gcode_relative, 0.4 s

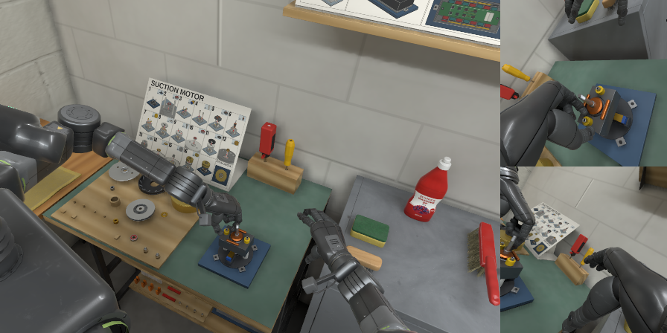R 558 -184 152, 33 56 -76, 49 59 64, 96, tips 15 -12 123, 21 106 124, 4 106 125, -13 107 122, -28 104 102. L 471 11 105, 2 -1 -100, -88 47 -2, 11, tips 15 -29 124, 15 -65 126, 6 -43 73, -10 -42 65, -22 -40 58. Base. Camera -17 -388 868, 63 44 -64, 62 -79 7

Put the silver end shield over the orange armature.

T2 G91 G1 X0.1 Y9.9 Z13.9 A0.0 B0.0 C0.0 S11.2
T2 M100 (middle) 0.3 -1.0 0.9
T2 M100 (ring) 0.3 1.0 0.7
T2 M100 (little) -0.2 1.1 0.6
